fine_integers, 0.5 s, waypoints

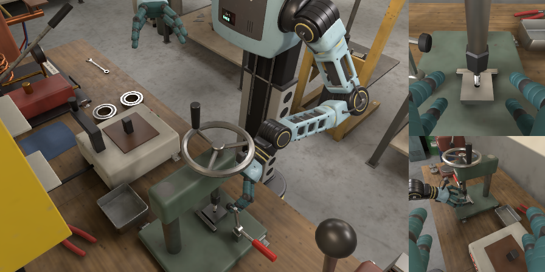R 417 -13 1243, 39 77 -51, 90 -43 5, 112, tips 19 -66 131, 19 66 131, -19 66 131, -19 -66 131. L 490 330 940, 84 0 -55, 0 -100 0, 74, tips 19 45 131, 19 -45 131, -19 -45 131, -19 45 131. Camera 838 644 1646, -47 -53 -71, -75 66 0
41739,-1287,124344,-19837,-12922,-11727,11170,1858,-6584,13116,1857,6568,13122,-1857,6568,13122,-1857,-6568,13122,48959,32993,94031,-27615,28,-14926,7400,1857,4521,13071,1857,-4499,13135,-1857,-4500,13135,-1857,4469,13125

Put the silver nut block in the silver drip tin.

41707,-1192,124324,-19831,-12933,-11725,11170,1858,-6583,13116,1857,6567,13122,-1857,6567,13122,-1857,-6567,13122,49811,32923,93500,-27619,32,-14951,6515,1857,4021,13171,1857,-4099,13135,-1857,-4100,13135,-1857,3969,13125
